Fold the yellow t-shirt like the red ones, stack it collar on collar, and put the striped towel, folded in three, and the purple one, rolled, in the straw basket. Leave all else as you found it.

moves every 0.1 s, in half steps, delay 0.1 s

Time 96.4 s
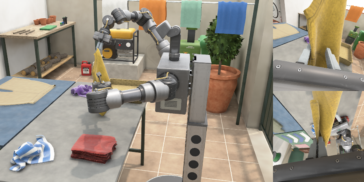C522 R437616707469583453594519472003e512568779 L441660694474512596596501526040e456636565

hold
hold
hold
hold
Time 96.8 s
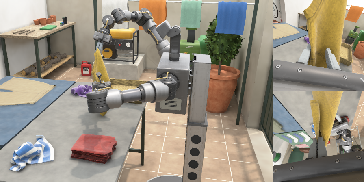C522 R437616707469583453594519472003e512568779 L441660694474512596596501526040e456636565

hold
hold
hold
hold
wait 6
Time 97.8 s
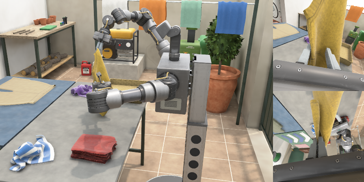C522 R437616707469583453594519472003e512568779 L441660694474512596596501526040e456636565

hold
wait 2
L502500498
L501500496
L503500491e503494491
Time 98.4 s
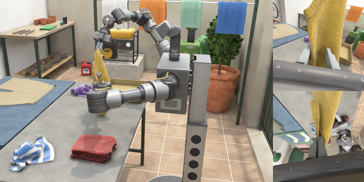C522 R437616707469583453594519472003e512568779 L441660693474512596596501526040e456636565

L504502489e505496491
L504502487e508500488
L504504489e504500489
L505502491e505502491
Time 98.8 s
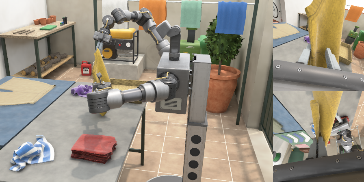C522 R437616707469583453594519472003e512568779 L442660691474512596596501526040e457636563

L503500493e503504491
Le501502496
hold
hold
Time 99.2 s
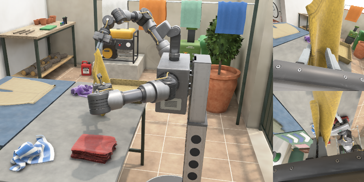C522 R437616707469583453594519472003e512567779 L442661690474512596596501526040e458636562

hold
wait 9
L502498498
L501498496500500500503
L502496489
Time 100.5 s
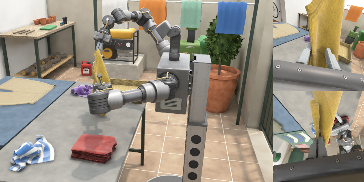C522 R437616707469583453594519472003e512567779 L442660690474512596596501526040e458636561

L504496487500500500505
L505496485
L505496485
L504496489
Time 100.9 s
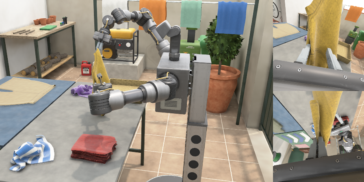C522 R437616707469583453594519472003e512567779 L443660687474512596596501527045e460636558

L503496493
hold
hold
L500500500
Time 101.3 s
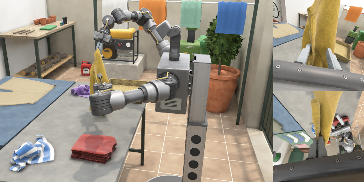C522 R437616707469583453594519472003e512567779 L444659686474512596596501526045e461635557

hold
hold
hold
hold
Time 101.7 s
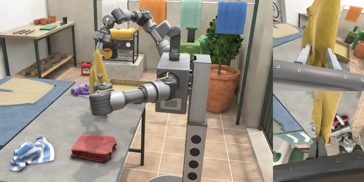C522 R437616707469583453594519472003e512567779 L444659686474512596596501526045e461635557

hold
hold
hold
hold
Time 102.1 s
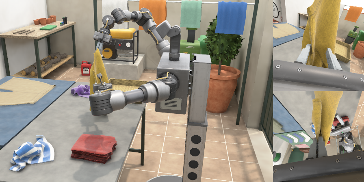C522 R437616707469583453594519472003e512567779 L444659686474512596596501526045e461635557

hold
hold
hold
hold
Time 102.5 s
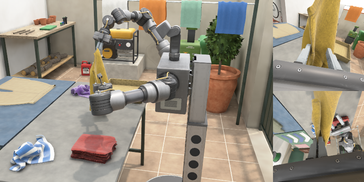C522 R437616707469583453594519472003e512567779 L444659686474512596596501526045e461635557

hold
hold
hold
hold
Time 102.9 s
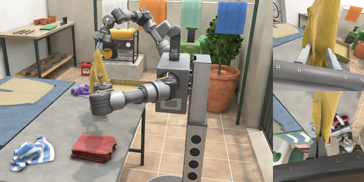C522 R437616707469583453594519472003e512567779 L444659686474512596596501526045e461635557

hold
hold
hold
hold
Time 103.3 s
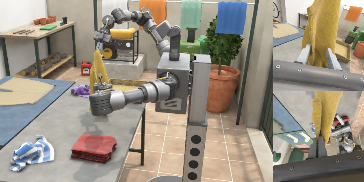C522 R437616707469583453594519472003e512567779 L444659686474512596596501526045e461635557

hold
L500500500500500500497
hold
L498500500500500500486
L494500501
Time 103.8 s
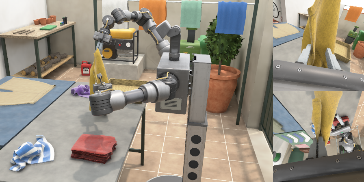C522 R437616707469583453594519472003e512567779 L443659686474512596596501526031e461635557

L490500500500500500484
L488500500
L488500500500500500490
L490500502
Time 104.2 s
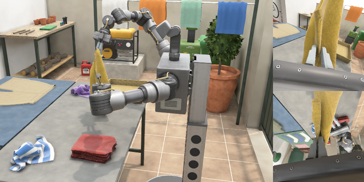C522 R437616707469583453594519472003e512567779 L441659686474512596596501526005e461635558

L490500502500500500495
L492500501
hold
hold
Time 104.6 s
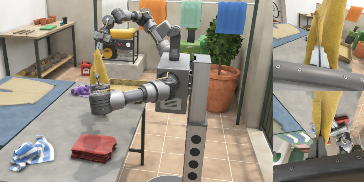C522 R437616707469583453594519472003e512567779 L439659686474512596596501526003e460635558

hold
hold
hold
hold
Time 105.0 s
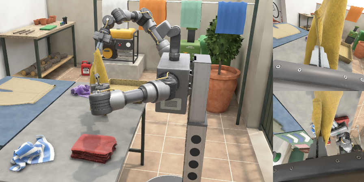C522 R437616707469583453594519472003e512567779 L439659686474512596596501526003e460635558

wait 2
R502498502 L500494498498500498500
R505496503 L501486494496500499500
R508490509 L502474487490502500500
R512488512 L503466483484502499500
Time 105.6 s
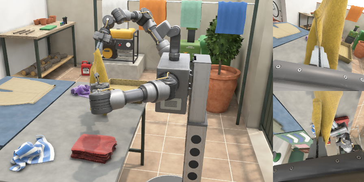C522 R438615707469583453594519472003e513567779 L439658685474515595597501526003e461631557

R515484514 L505456481477502498500e518414489
R517484515500500498500 L506452479475504496500e523402494
R517484517 L505450481473504497500
R515488518 L505450481473504497500
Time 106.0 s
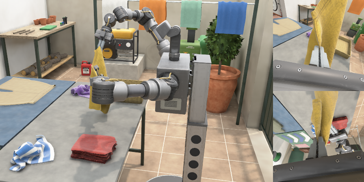C522 R441612710470583453594518472003e516566781 L440649681477529593597503523003e466613555

R515492516 L505450485473504497500
R515492516 L506450489475504496500
R517494513 L505450491476506500500
R517496513 L505450493476508504500
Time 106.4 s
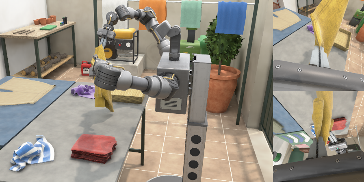C522 R444610713470583453594518471003e519566784 L441638678480546586598505520003e471598557

R515496514 L505452493474508505500
R515496514 L505452493474508505500e525434528
R515498514 L507452495476508504500e526438530
R515498514 L507452495476510504500e526440532
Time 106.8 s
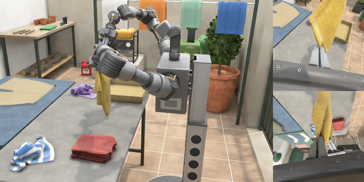C522 R447610716470583453594518472003e522566787 L442628676483561578599511513003e476585563

R515496514 L505454495476510504500
R515498514 L505454495474510505500
R514498512 L506454497475508507500
R514498512 L506454499477508506500
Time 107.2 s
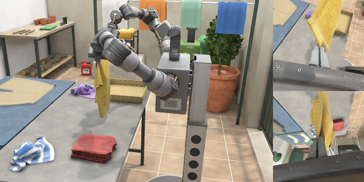C522 R450610719470583453594518472003e525567790 L443619675486573567599515503003e481573570

R512498510 L506458499480508503500
R510500508e516498507 L504464499482506503500
R507500505 L502476500486504502500
R505498503 L500486500492504501500
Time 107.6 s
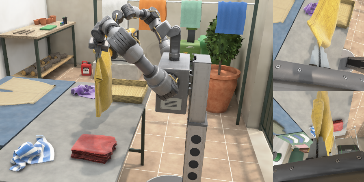C522 R452609721470583453594518472003e527566791 L444610675487581557598518496003e485565578

L500494498496502501500
hold
hold
hold
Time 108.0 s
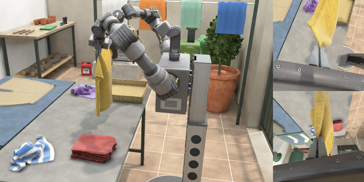C522 R453609721470583453594518472003e527566791 L444609675487583555598518495003e486564580

R502500500
hold
hold
hold
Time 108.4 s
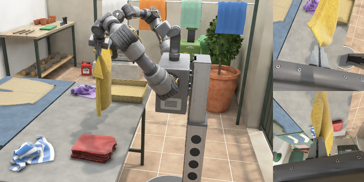C522 R453609721470583453594518472003e527566791 L444609675487583555598519495003e486565580

hold
hold
hold
hold
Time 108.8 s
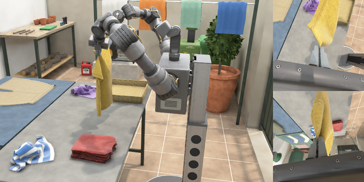C522 R453609721470583453594518472003e527566791 L444609675487583555598518495003e486565580

hold
hold
hold
hold
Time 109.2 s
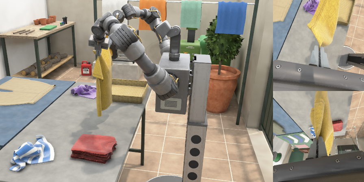C522 R453609721470583453594518472003e527566791 L444609675487583555598518495003e486565580

hold
hold
hold
hold
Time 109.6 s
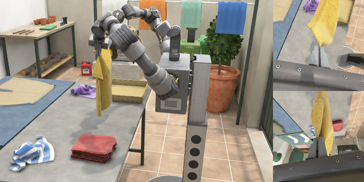C522 R453609721470583453594518472003e527566791 L444609675487583555598518495003e486565580

hold
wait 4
R502502500500502500500 L504500499
R506504499500504498500 L508504499500498500500
R514506498497508496500 L513506496500496498500
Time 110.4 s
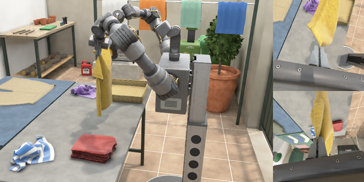C522 R453610721470583453594518471003e528566791 L445609675487583555598518495003e486565579

R522510496497512494500 L519510495497492496500
R526514497499514492500 L525512493497490496500
R530516497499516492500 L529516493497490496500
R532516494499518492500 L529516491499490494500e512496488
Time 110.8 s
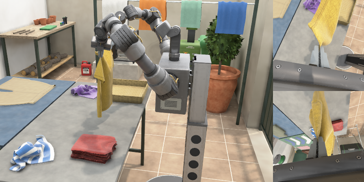C522 R457612721469584455592513463003e529567794 L449612674486584553599516501003e487565577

R530516495499518492500 L528516489497490494500e512496490
R530516495498518490500 L531516490497490494500e510498490
R532516496496518491500 L531516492497490494500
R532516496496518491500 L529516493497490494500
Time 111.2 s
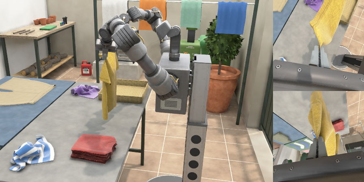C522 R463615719469585458587508451003e531568795 L455615672485585551599513508003e489564575

R532518496498518490500 L531516490497490496500
R530516495498518490500 L531516490497490496500
R530516495498518490500 L531516490499490494500
R530516495499518492500 L529516491499490494500
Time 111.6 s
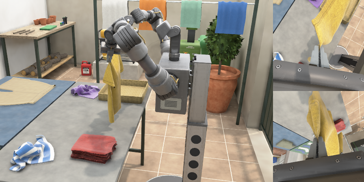C522 R470619719469586460580501440003e533568796 L461619670484586548598510515003e490564574

R530516495499518492500 L527516491497490494500
R528516497499516492500 L525514493497490496500
R524514498497512492500 L523512494497492496500
R516508497497508494500 L517508495497494496500
